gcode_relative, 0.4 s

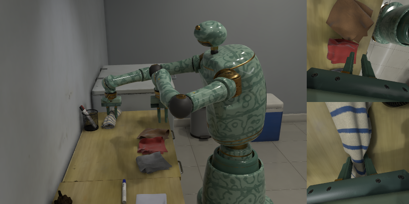R 689 -176 767, -1 -1 -100, 100 -6 -1, 30. L 414 160 871, -1 0 -100, -100 0 1, 20. Base. Camera 501 1654 1482, -3 -94 -33, -100 4 -3

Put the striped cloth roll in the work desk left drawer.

T1 G91 G1 X-1.0 Y-0.6 Z5.1 A0.0 B0.0 C0.0 S22.8
